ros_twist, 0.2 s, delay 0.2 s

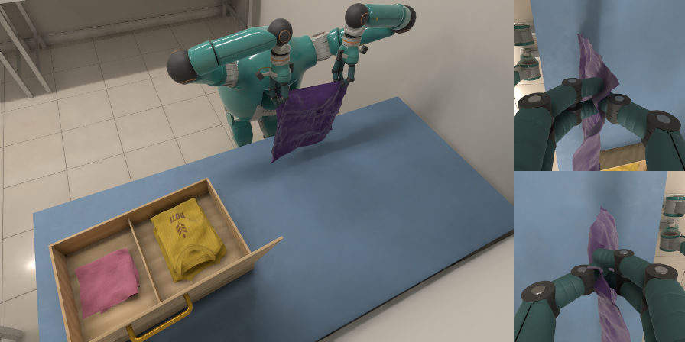R 356 -134 335, 19 2 -98, -98 3 -19, 0, tips 0 0 141, 12 2 143, -12 4 145. L 362 127 334, 20 -5 -98, 98 -3 20, 0, tips 0 3 142, 12 -4 143, -12 -5 144. Base. Camera 1003 -588 1030, -49 30 -82, 45 89 5

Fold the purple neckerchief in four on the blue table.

right_twist: {linear: {x: 0.010, y: 0.002, z: -0.020}, angular: {x: 0.00, y: 0.00, z: 0.00}}
right_gripper: {position: 0.000}
right_thumb: {thumb_x: 0.000, thumb_y: 0.000, thumb_z: 0.000}
right_index: {index_x: 0.000, index_y: 0.000, index_z: 0.000}
right_middle: {middle_x: 0.000, middle_y: 0.000, middle_z: 0.000}
left_twist: {linear: {x: 0.016, y: -0.002, z: -0.020}, angular: {x: 0.00, y: 0.00, z: 0.00}}
left_gripper: {position: 0.000}
left_thumb: {thumb_x: 0.000, thumb_y: 0.000, thumb_z: 0.000}
left_index: {index_x: 0.000, index_y: 0.000, index_z: 0.000}
left_middle: {middle_x: 0.000, middle_y: 0.000, middle_z: 0.000}
cmd_vel: {linear: {x: 0.000, y: 0.000}, angular: {z: 0.00}}
